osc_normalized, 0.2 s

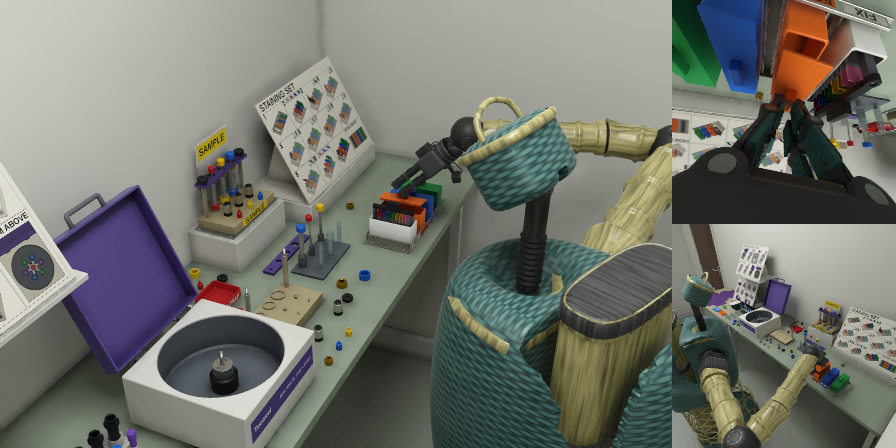R 690 -341 929, 59 37 -72, -41 90 13, 11. Base. Camera -598 977 1922, 66 -55 -52, -65 -76 -2

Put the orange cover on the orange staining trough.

[-0.001, 0.000, -0.014, 0.000, 0.000, 0.000, 0.88, 0.000, 0.000, 0.000]
